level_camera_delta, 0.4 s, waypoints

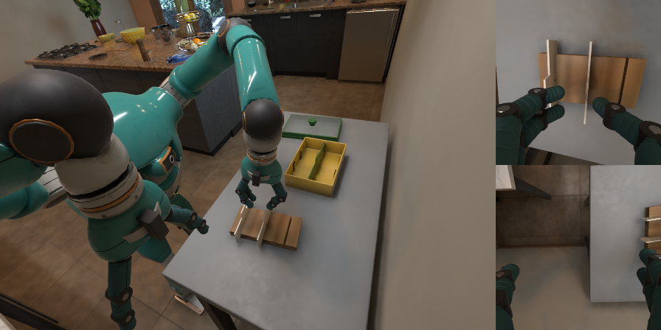R -154 305 157, 0 100 0, 43 0 90, 126, tips 0 -75 146, 12 74 147, -12 74 147. L -25 443 377, -11 99 3, 93 11 -34, 30, tips 0 24 145, 12 -23 147, -12 -23 147. Base. Camera 552, -8 64 76, 99 13 0

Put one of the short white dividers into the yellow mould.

R500500500 L507530496500500500490t500495500i500507500m500507500 B500500500
